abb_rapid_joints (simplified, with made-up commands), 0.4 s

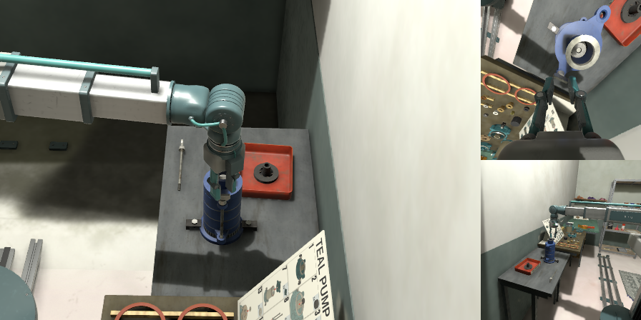R joints 5 89 125 125 0 -89 50, 757 -65 176, 0 0 -100, 82 57 0, 26. Torso joints 706. Base. Camera 745 -977 1252, 3 68 -73, 100 0 4
MoveAbsJ [5.3,89.0,124.7,124.7,0.0,-88.8,50.0], v10, fine, tool0;
g_MoveTo 26.0;
Set_torso [706.4];
Set_base [0.0,0.0,0.0];

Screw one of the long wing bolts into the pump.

MoveAbsJ [5.3,89.0,124.7,124.7,0.1,-88.9,-5.0], v10, fine, tool0;
